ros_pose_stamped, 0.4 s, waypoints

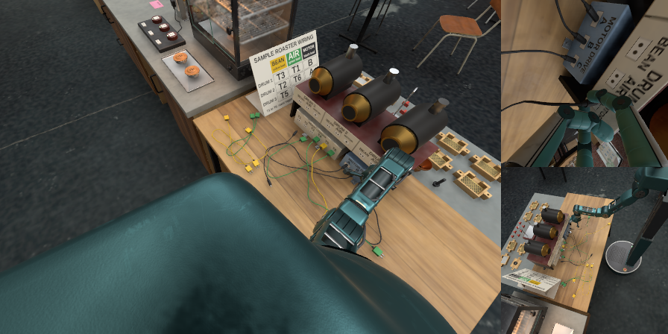R 653 129 147, 66 7 -74, 74 8 67, 21, tips 0 30 106, 12 7 153, -11 7 153. Base. Head 61 60. Camera 63 58 852, 24 43 -87, 87 -49 0
pose: {position: {x: 0.6529, y: 0.1291, z: 0.1473}, orientation: {x: 0.626, y: 0.693, z: 0.265, w: 0.240}}
gripper: {position: 0.0209}
thumb: {thumb_x: 0.0000, thumb_y: 0.0296, thumb_z: 0.1057}
index: {index_x: 0.0117, index_y: 0.0068, index_z: 0.1527}
middle: {middle_x: -0.0113, middle_y: 0.0065, middle_z: 0.1527}
base: {forward: 0.0000, left: 0.0000, turn_left: 0.000}
head: {pan: 1.059, tilt: 1.052}

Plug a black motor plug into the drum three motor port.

pose: {position: {x: 0.6618, y: 0.1298, z: 0.1489}, orientation: {x: 0.625, y: 0.693, z: 0.266, w: 0.241}}
gripper: {position: 0.0059}
index: {index_x: -0.0039, index_y: -0.0020, index_z: 0.1429}
middle: {middle_x: 0.0044, middle_y: -0.0023, middle_z: 0.1430}
base: {forward: -0.0001, left: 0.0000, turn_left: 0.000}
